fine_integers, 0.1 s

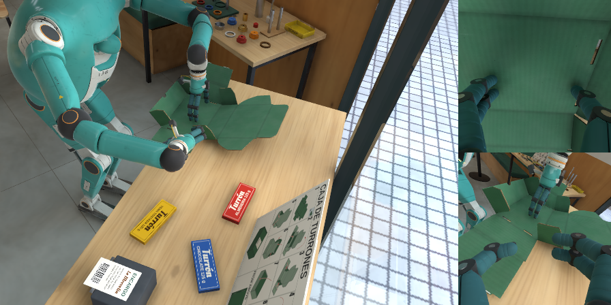R 569 -221 101, -20 88 -42, 83 39 41, 46, tips 0 -32 129, 12 31 130, -12 31 130. L 521 25 19, 11 -1 -99, 2 100 -1, 111, tips 0 65 146, 12 -64 147, -12 -63 147. Base. Camera 932 -1086 959, -17 69 -70, 94 33 10
56877,-22125,10073,-9365,-19999,-11069,4556,0,-3194,12934,1151,3074,13022,-1152,3069,13030,52113,2485,1903,324,30319,-185,11094,0,6454,14562,1152,-6352,14651,-1151,-6347,14665,0,0,0

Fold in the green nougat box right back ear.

56919,-21150,9680,-11042,-17081,-11069,4543,0,-3213,12936,1152,3100,13031,-1151,3094,13038,52039,2586,470,325,30345,126,10958,0,6166,14656,1152,-6600,14672,-1151,-6360,14665,1,12,1
